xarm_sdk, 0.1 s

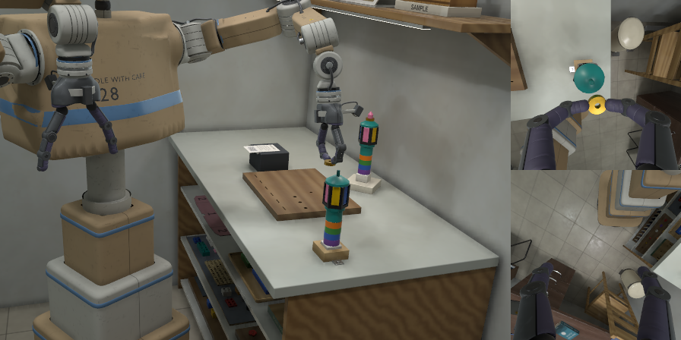R 313 -265 353, 0 0 -100, 0 100 0, 126, tips 0 -74 146, 0 74 147. L 491 309 252, 19 -6 -98, 85 -50 19, 20, tips 0 20 130, 0 -17 130. Base. Camera 1217 -825 701, -61 72 -34, 75 66 5
right.set_servo_cartesian([312.7, -265.1, 353.5, 180.0, -0.2, 180.0])
right.set_gripper_position(850)
right.move_thumb(0.0, -74.4, 146.1)
right.move_index(0.0, 73.6, 146.7)
left.set_servo_cartesian([490.7, 309.1, 252.1, 168.8, -2.2, 60.0])
left.set_gripper_position(137)
left.move_thumb(0.0, 20.4, 129.9)
left.move_index(0.0, -16.6, 130.4)
base.move(0.0, 0.0, 0.0)

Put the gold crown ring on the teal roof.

right.set_servo_cartesian([312.9, -265.0, 353.5, 180.0, -0.1, 180.0])
left.set_servo_cartesian([493.2, 314.0, 250.8, 168.8, -2.2, 60.0])
left.set_gripper_position(36)
left.move_thumb(0.0, 13.4, 126.9)
left.move_index(0.0, -8.3, 126.7)
